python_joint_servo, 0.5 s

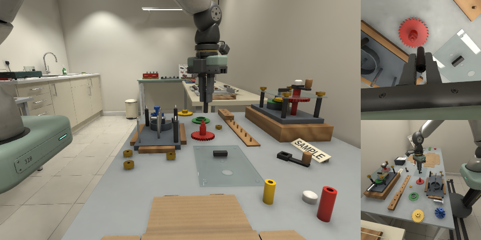R joints -3 33 19 95 -13 54 -18, 562 154 934, 1 0 -100, 70 -71 1, 13. Torso joints 492. Base. Camera 451 -409 1029, 5 96 -28, 100 -6 -1
arm.servo_j([-0.049, 0.580, 0.329, 1.659, -0.227, 0.934, -0.316])
arm.gripper.move(0.013)
torso.move(0.492)
base.move(0.000, 0.000, 0.000)

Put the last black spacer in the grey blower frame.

arm.servo_j([0.027, 0.277, 0.371, 2.062, -0.139, 0.826, -0.354])
arm.gripper.move(0.000)
